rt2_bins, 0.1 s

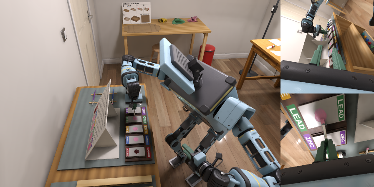R 409 -258 83, -9 -16 -98, 87 -49 0, 8. L 416 231 192, -13 -97 -21, -12 22 -97, 28. Base. Camera 887 565 972, -42 -65 -63, -83 55 -1

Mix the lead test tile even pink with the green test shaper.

0 129 131 128 128 128 128 243 128 128 128 128 128 128 190 128 128 128
